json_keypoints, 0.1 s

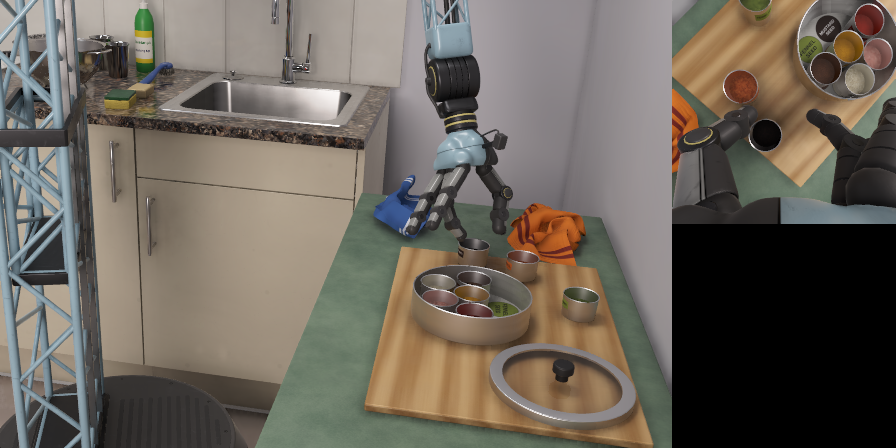R 687 -263 107, 11 -46 -88, -94 -33 5, 67, tips 0 -49 175, 30 124 157, 0 42 179, -30 124 157. Camera 148 -1553 642, 19 91 -37, 98 -19 5
{"arm": {"points": [673.3, -207.8, 212.0, 728.2, -248.8, 104.2, 645.9, -278.1, 108.9], "thumb": [0.0, -48.7, 175.4], "index": [30.3, 124.4, 157.1], "middle": [0.0, 42.0, 178.8], "ring": [-30.3, 124.4, 157.1]}}

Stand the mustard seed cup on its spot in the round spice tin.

{"arm": {"points": [681.4, -173.8, 196.4, 740.4, -209.3, 88.7, 660.7, -246.1, 93.1], "thumb": [0.0, -49.2, 175.4], "index": [30.3, 124.4, 156.7], "middle": [0.0, 42.1, 178.7], "ring": [-30.3, 124.4, 156.6]}}
